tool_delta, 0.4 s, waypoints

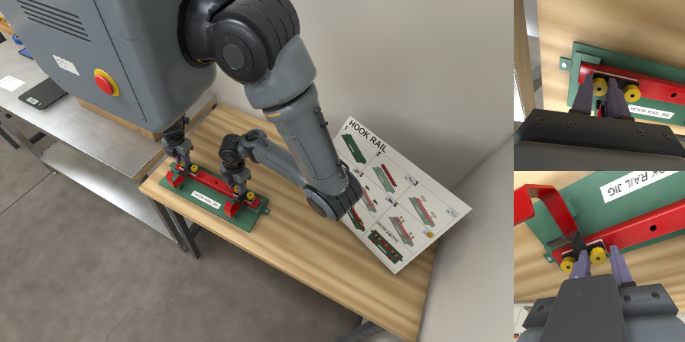R -74 849 545, 1 100 0, -76 0 65, 34. L -281 852 663, 0 100 0, 89 0 -45, 23. Base. Camera 917, -1 81 59, 100 1 0

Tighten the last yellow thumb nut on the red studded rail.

R501500501500501402500 L499500500500500530477
